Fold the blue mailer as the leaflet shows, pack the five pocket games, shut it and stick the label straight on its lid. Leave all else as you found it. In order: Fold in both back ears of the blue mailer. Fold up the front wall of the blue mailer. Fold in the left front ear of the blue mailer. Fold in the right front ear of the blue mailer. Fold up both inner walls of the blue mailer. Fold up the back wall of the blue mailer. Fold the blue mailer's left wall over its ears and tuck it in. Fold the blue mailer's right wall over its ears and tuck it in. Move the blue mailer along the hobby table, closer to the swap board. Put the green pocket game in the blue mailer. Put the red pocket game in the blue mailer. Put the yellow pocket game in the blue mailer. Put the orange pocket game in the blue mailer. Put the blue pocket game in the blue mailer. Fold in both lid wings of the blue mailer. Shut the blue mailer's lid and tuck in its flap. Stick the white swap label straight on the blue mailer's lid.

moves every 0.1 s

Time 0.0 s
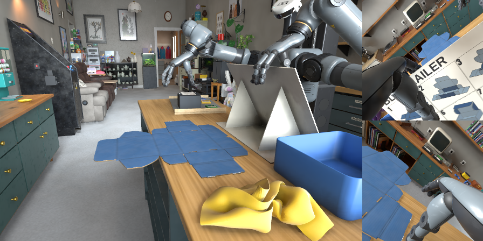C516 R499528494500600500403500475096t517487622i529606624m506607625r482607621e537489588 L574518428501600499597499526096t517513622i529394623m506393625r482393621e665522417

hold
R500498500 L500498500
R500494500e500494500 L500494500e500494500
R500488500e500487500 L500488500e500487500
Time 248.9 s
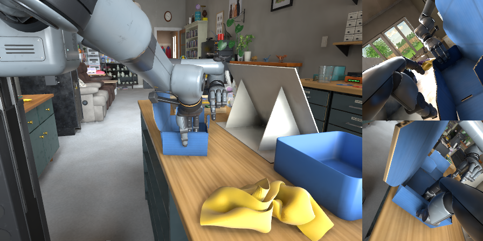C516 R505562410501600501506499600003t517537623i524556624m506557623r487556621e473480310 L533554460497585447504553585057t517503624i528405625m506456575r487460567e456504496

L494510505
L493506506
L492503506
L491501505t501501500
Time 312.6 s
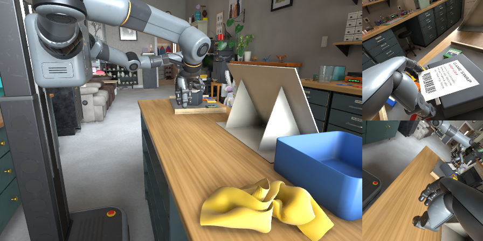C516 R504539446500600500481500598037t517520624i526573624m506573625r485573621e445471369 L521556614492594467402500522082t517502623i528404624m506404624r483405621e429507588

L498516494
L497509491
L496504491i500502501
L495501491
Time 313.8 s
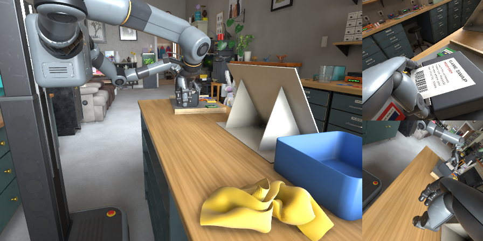C516 R504539447500600500480501598037t517520624i526573624m506573625r485573621e446471369 L513559602499594466400500503084t513505623i528405625m506404624r483405621e408528589

Lt510495502
Lt511494502
L500500487500500500500t511493502
L498500479500496500500t511492502i500503500
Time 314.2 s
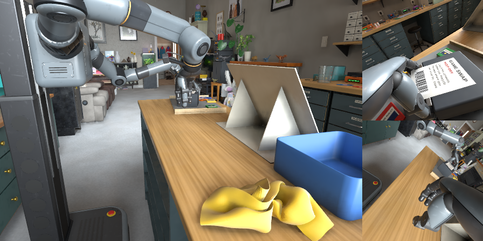C516 R504539447500600500480501598037t517520624i526573624m506573625r485573621e445471369 L513559601499594466400500502084t514505623i528406625m506404624r483405621e408528589

L495500470500492501500t505493502i500502500m500501500r500504500
L494500467500490501500t503489502i500503500m500503500r501506500
L495499469501489500500t502486502i500505501m500504500
R500500499 L495500472501490500500t503490501i500504501m500502500r500502500
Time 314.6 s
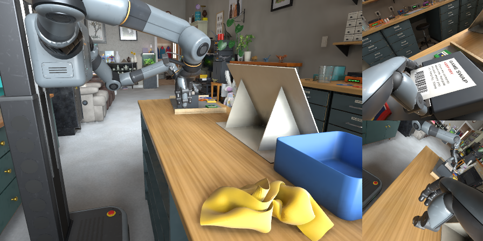C516 R504539446500600500481500598037t517520624i526573624m506573625r485573621e445471369 L511559591504594466401500487073t511497624i528407625m506407624r484410621e401535587

R500500500 L495501471500491500500t505495500m500502500r500502500
R500501499501500500500 L497500473500492500500t506499500i500503500r500502500
L500500474500494501500t506501500i500502500
R501501496 L502500478500497501500t506500501i500503500m500501500r500503500
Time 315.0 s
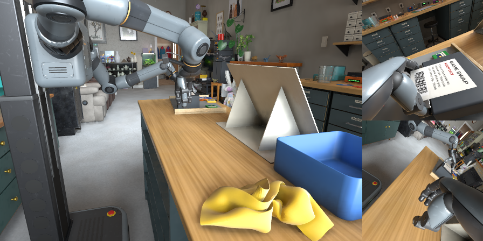C516 R504539447500600500481500598037t517520624i526573624m506573625r485573621e445471369 L509559584508594467403500475072t511497623i528409625m506408624r484412621e396539583

L502500483500499500500t506500501i500502500
hold
L502500489500500501500i500501500
Lt506500500
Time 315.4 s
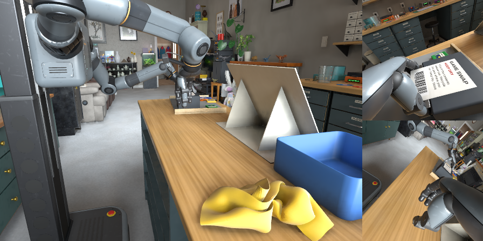C516 R504539447500600500481500598037t517520624i526573624m506573625r485573621e445471369 L509559583509594466404500474073t511497623i528408625m506409624r484414621e396540583

hold
L502500491
L500499499t506501501
L498498508501502501500
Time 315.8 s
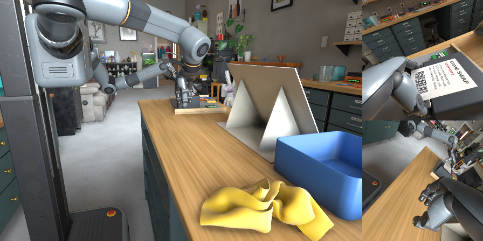C516 R504539446500600500481500598037t517520624i526573624m506573625r485573621e445471369 L509559584509594466403500475073t513498623i528409625m506409624r484414621e396540583

L497495513
R500500501 L497490516
L497481514502499501500
R500499502 L498473508503499501500t500502500i500496500m500496500r499491500
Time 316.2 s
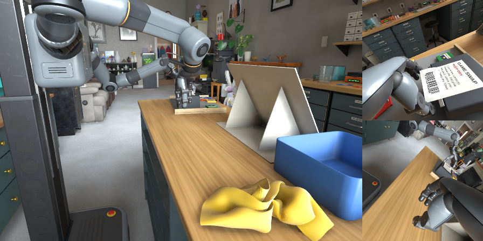C516 R504539446500600500481500598037t517520624i526573624m506573625r485573621e445471369 L508555589508594468403499476073t516498624i528409625m506409624r484414621e396537586

L499468502504500501500t500504500
L500466496505501501500
L499464488508503501500
L496466481510507502500r500499500
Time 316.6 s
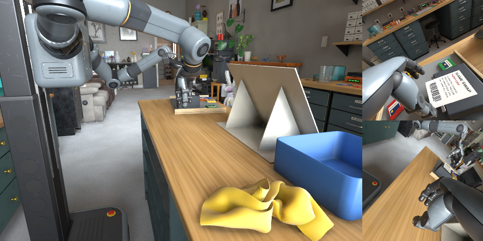C516 R504539447500600500481500598037t517520624i526573624m506573625r485573621e445471369 L507538587506597478402501478081t516502624i528406625m506405624r483405621e399532589

R500500499 L492476478508512501500
L488485480505516500500
L486492484504517499500
L485494486503517499500
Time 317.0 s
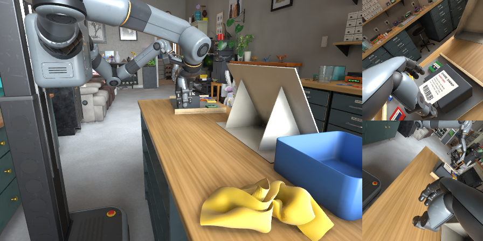C516 R504539446500600501481500598037t517520624i526573624m506573625r485573621e445471369 L501532579502599486400502501081t516502624i528406625m506405624r483405621e399530592

L485495486502517499500
L485494485502517499500
L485495486503517500500
R499500499 L485496486503517500500
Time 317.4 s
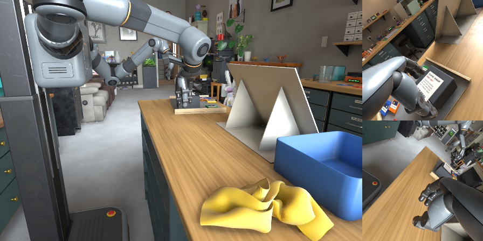C516 R504539446500600501481500598037t517520624i526573624m506573625r485573621e445471369 L495530573500599490404502527081t516502624i528406625m506405624r483405621e397529593

L485496485502517499500
L485496486502517499500
R500500501 L485496487502517500500
L485496487502517500500
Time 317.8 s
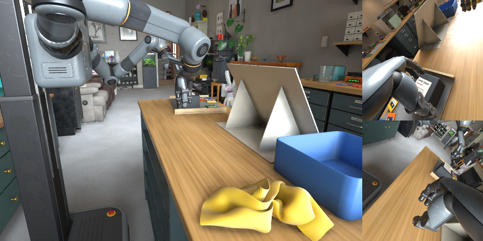C516 R504539446500600501481500598037t517520624i526573624m506573625r485573621e445471369 L488528567499600494414502551081t516502624i528406625m506405624r483405621e395528594

L485496486502517499500
L485496486502517499500
L484496487502517500500
L485496486502517500500
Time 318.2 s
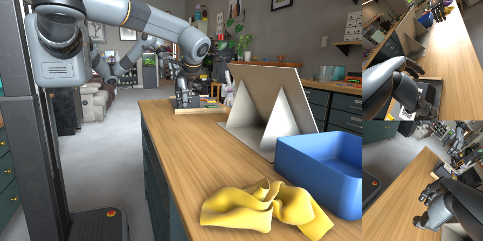C516 R504539446500600501481500598037t517520624i526573624m506573625r485573621e445471369 L481527561499600497431501572081t516502624i528406625m506405624r483405621e394527595

L485496486502517499500
L486497487502516499500
L491498492501509500500
L497499497500503500500
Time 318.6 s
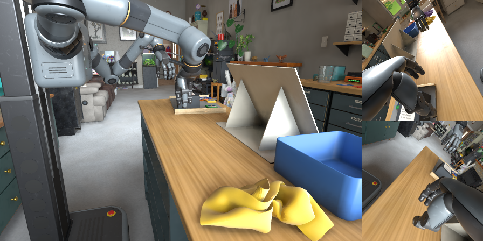C516 R504539446500600501481500598037t517520624i526573624m506573625r485573621e445471369 L477526557500600500445500583081t516502624i528406625m506405624r483405621e395527596

hold
hold
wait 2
L499499500
hold
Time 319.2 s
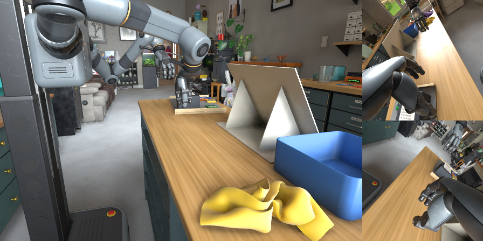C516 R504539446500600501481500598037t517520624i526573624m506573625r485573621e445471369 L476525557500600500445500583081t516502624i528406625m506405624r483405621e395527596

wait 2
B500500501
B500500506
B500500513
B500500521
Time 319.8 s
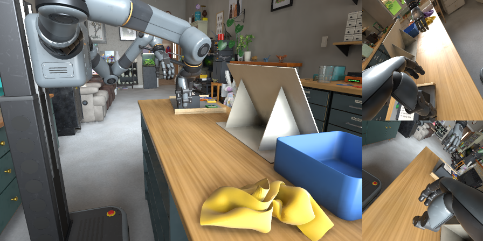C516 R504539448500600501479499598037t517520624i526573624m506573625r485573621e447471370 L475525558500600500444500583081t516502624i528406625m506405624r483405621e393527596

B500500528
R500500501 B500500534
R500500501 L499500501 B500500540
B500500546
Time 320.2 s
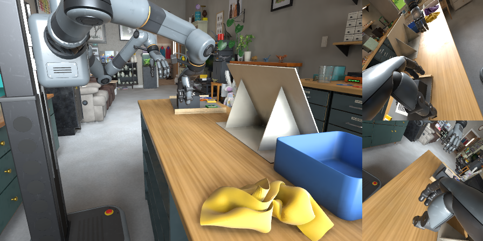C516 R507539461500600501470499595037t517520624i526573624m506573625r485573621e458471378 L467525568500600500436500577081t516502624i528406625m506405624r483405621e381527597

B500500551
R500499501 B500500556
B500500561
B500500566
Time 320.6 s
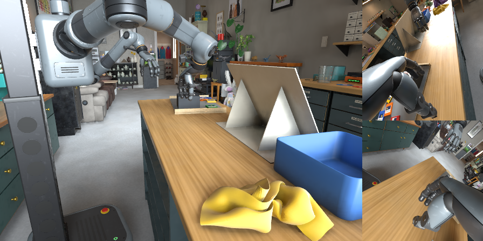C516 R508539484500600501454499589037t517520624i526573624m506573625r485573621e474471393 L451525582500600500424500565081t516502624i528406625m506405624r483405621e361527596

Re501497502 B500500570
L499500501 B500500574
B500500577
R499500500 B500500580
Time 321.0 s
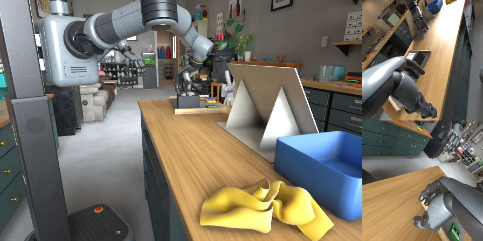C516 R504539513500600501436500576037t517520624i526573624m506573625r485573621e490470417 L426525596500600500411500546081t516502624i528406625m506405624r483405621e336527590

B500500582
R499500500 B500500584
B500500585
B500500585
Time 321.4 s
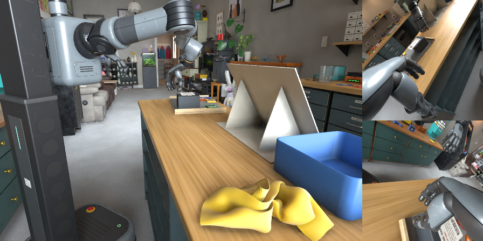C516 R491539544500600501418500558037t517520624i526573624m506573625r485573621e502470448 L395526605500600500403500523081t516502624i528406625m506405624r483405621e310527577

B500500585
B500500584
B500500583
B500500581
